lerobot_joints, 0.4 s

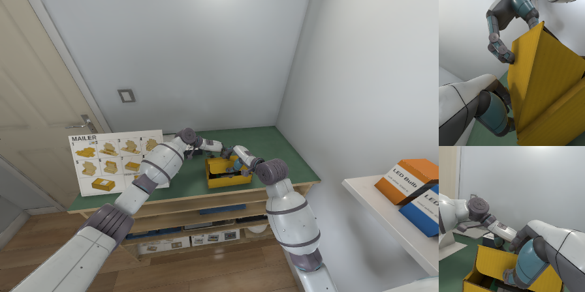R joints 18 15 -2 125 29 -61 19, 651 -148 1014, 39 46 -80, 91 -3 42, 46, tips 21 25 153, 30 91 155, 6 92 154. L joints 62 12 -45 71 78 -63 -67, 787 -125 930, 24 -26 -94, 8 97 -25, 20, tips 21 -38 153, 30 -78 154, 6 -78 154. Torso joints 539. Base. Camera 150 -15 1530, 77 -14 -62, -18 -98 0
{"right_j1.pos": 17.7, "right_j2.pos": 14.7, "right_j3.pos": -1.6, "right_j4.pos": 124.8, "right_j5.pos": 29.3, "right_j6.pos": -60.7, "right_j7.pos": 18.7, "right_grip.pos": 39, "right_thumb_x.pos": 21.2, "right_thumb_y.pos": 24.8, "right_thumb_z.pos": 152.9, "right_index_x.pos": 30.0, "right_index_y.pos": 90.7, "right_index_z.pos": 154.6, "right_middle_x.pos": 6.0, "right_middle_y.pos": 92.1, "right_middle_z.pos": 154.4, "left_j1.pos": 61.8, "left_j2.pos": 12.1, "left_j3.pos": -45.1, "left_j4.pos": 70.7, "left_j5.pos": 77.9, "left_j6.pos": -62.7, "left_j7.pos": -67.1, "left_grip.pos": 17, "left_thumb_x.pos": 21.5, "left_thumb_y.pos": -37.5, "left_thumb_z.pos": 153.2, "left_index_x.pos": 29.6, "left_index_y.pos": -77.6, "left_index_z.pos": 154.2, "left_middle_x.pos": 5.8, "left_middle_y.pos": -78.1, "left_middle_z.pos": 154.2, "t1.pos": 539.5, "forward.pos": 0.0, "left.pos": 0.0, "turn_left.pos": 0.0}

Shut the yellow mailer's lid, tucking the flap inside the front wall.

{"right_j1.pos": 17.3, "right_j2.pos": 15.6, "right_j3.pos": -1.6, "right_j4.pos": 125.2, "right_j5.pos": 30.5, "right_j6.pos": -65.1, "right_j7.pos": 20.5, "right_grip.pos": 28, "right_thumb_x.pos": 19.1, "right_thumb_y.pos": 28.0, "right_thumb_z.pos": 153.2, "right_index_x.pos": 30.0, "right_index_y.pos": 90.0, "right_index_z.pos": 154.6, "right_middle_x.pos": 6.0, "right_middle_y.pos": 89.1, "right_middle_z.pos": 154.4, "left_j1.pos": 61.9, "left_j2.pos": 12.0, "left_j3.pos": -45.1, "left_j4.pos": 70.5, "left_j5.pos": 78.0, "left_j6.pos": -62.7, "left_j7.pos": -67.4, "left_grip.pos": 17, "left_thumb_x.pos": 21.4, "left_thumb_y.pos": -37.7, "left_thumb_z.pos": 153.2, "left_index_x.pos": 30.0, "left_index_y.pos": -78.6, "left_index_z.pos": 154.7, "left_middle_x.pos": 5.8, "left_middle_y.pos": -78.1, "left_middle_z.pos": 154.2, "t1.pos": 539.3, "forward.pos": -0.1, "left.pos": 0.0, "turn_left.pos": 0.0}
